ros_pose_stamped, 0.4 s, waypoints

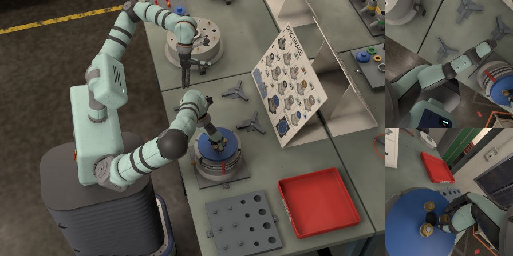R 460 -151 1031, 0 0 -100, 46 -89 0, 25, tips 13 20 105, 18 58 105, 4 58 105. L 419 113 1112, -21 -89 -41, 9 -44 89, 71, tips 101 -4 42, 19 -89 104, 4 -85 108. Base. Camera 246 -1158 2545, 8 59 -80, 97 -23 -7
right_pose: {position: {x: 0.4596, y: -0.1509, z: 1.0309}, orientation: {x: 0.971, y: 0.239, z: 0.000, w: 0.001}}
right_gripper: {position: 0.0252}
right_thumb: {thumb_x: 0.0128, thumb_y: 0.0203, thumb_z: 0.1048}
right_index: {index_x: 0.0178, index_y: 0.0579, index_z: 0.1054}
right_middle: {middle_x: 0.0035, middle_y: 0.0583, middle_z: 0.1050}
left_pose: {position: {x: 0.4190, y: 0.1129, z: 1.1120}, orientation: {x: 0.840, y: -0.018, z: -0.112, w: 0.530}}
left_gripper: {position: 0.0712}
left_thumb: {thumb_x: 0.1008, thumb_y: -0.0035, thumb_z: 0.0423}
left_index: {index_x: 0.0192, index_y: -0.0894, index_z: 0.1040}
left_middle: {middle_x: 0.0039, middle_y: -0.0854, middle_z: 0.1078}
base: {forward: 0.0000, left: 0.0000, turn_left: 0.000}

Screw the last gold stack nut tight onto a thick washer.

right_pose: {position: {x: 0.4578, y: -0.1503, z: 1.0310}, orientation: {x: 0.794, y: 0.608, z: -0.001, w: 0.000}}
right_gripper: {position: 0.0254}
right_thumb: {thumb_x: 0.0129, thumb_y: 0.0203, thumb_z: 0.1049}
right_middle: {middle_x: 0.0033, middle_y: 0.0589, middle_z: 0.1051}
left_pose: {position: {x: 0.4189, y: 0.1122, z: 1.1121}, orientation: {x: 0.841, y: -0.018, z: -0.112, w: 0.529}}
left_gripper: {position: 0.0715}
left_thumb: {thumb_x: 0.1010, thumb_y: -0.0037, thumb_z: 0.0421}
left_index: {index_x: 0.0191, index_y: -0.0899, index_z: 0.1040}
left_middle: {middle_x: 0.0038, middle_y: -0.0862, middle_z: 0.1071}
base: {forward: -0.0002, left: 0.0000, turn_left: 0.000}
